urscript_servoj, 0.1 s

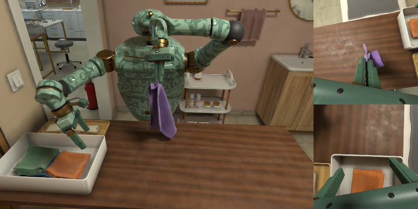R joints 82 36 -49 78 139 -134 -15, 563 -213 182, -5 38 -92, 97 24 4, 100. L joints 142 26 -88 118 142 -112 106, 394 64 351, 47 0 -88, -35 -92 -19, 4. Torso joints 296. Base. Camera 1153 99 686, -86 -5 -51, -6 100 0
servoj([1.4347, 0.6263, -0.8494, 1.3567, 2.4290, -2.3435, -0.2650]) # right
rq_move(23) # right
servoj([2.4738, 0.4526, -1.5283, 2.0612, 2.4852, -1.9524, 1.8512]) # left
rq_move(246) # left
set_torso([0.296])
set_base([0.000, 0.000, 0.0000])

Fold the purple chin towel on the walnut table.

servoj([1.4345, 0.6267, -0.8486, 1.3576, 2.4282, -2.3431, -0.2652]) # right
servoj([2.5114, 0.3008, -1.5161, 2.0183, 2.4888, -1.9168, 1.9551]) # left
rq_move(252) # left
